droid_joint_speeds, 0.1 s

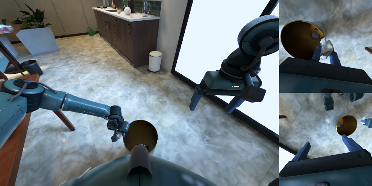R joints -31 125 46 129 -61 79 -117, 328 -233 914, -1 -1 -100, 8 100 -1, 106. L joints 81 25 -124 96 -107 53 -114, 402 114 573, 2 -1 -100, 23 97 0, 27. Torso joints 244. Base. Head 0 43. Camera 112 0 1178, 73 0 -68, 0 -100 0

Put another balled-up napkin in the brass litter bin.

[0.00, 0.00, 0.00, 0.00, 0.00, 0.00, 0.00, 0.04, -0.46, -0.52, -0.01, -0.83, -0.08, -0.37, -0.63, 0.80, 0.000, 0.000, 0.000, 0.00, 0.00, 0.00]
